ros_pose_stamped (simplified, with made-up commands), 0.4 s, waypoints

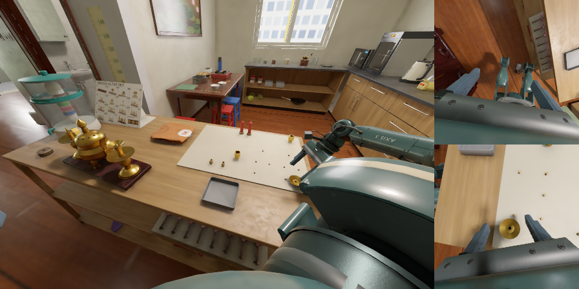R 230 -563 88, 27 39 -88, 82 -57 0, 76. L 314 160 356, 0 0 -100, 0 -100 0, 110. Base. Head -37 36. Camera 99 -53 515, 65 -49 -59, -60 -80 0
right_pose: {position: {x: 0.2301, y: -0.5629, z: 0.0876}, orientation: {x: -0.859, y: -0.450, z: -0.217, w: 0.112}}
right_gripper: {position: 0.0759}
left_pose: {position: {x: 0.3140, y: 0.1596, z: 0.3558}, orientation: {x: 1.000, y: 0.001, z: 0.000, w: 0.000}}
left_gripper: {position: 0.1100}
base: {forward: 0.0000, left: 0.0000, turn_left: 0.000}
head: {pan: -0.646, tilt: 0.629}

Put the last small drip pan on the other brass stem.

right_pose: {position: {x: 0.2228, y: -0.5712, z: 0.0856}, orientation: {x: -0.857, y: -0.455, z: -0.216, w: 0.114}}
left_pose: {position: {x: 0.3142, y: 0.1598, z: 0.3554}, orientation: {x: 1.000, y: 0.001, z: 0.000, w: 0.000}}
base: {forward: 0.0001, left: 0.0000, turn_left: 0.000}
head: {pan: -0.644, tilt: 0.629}
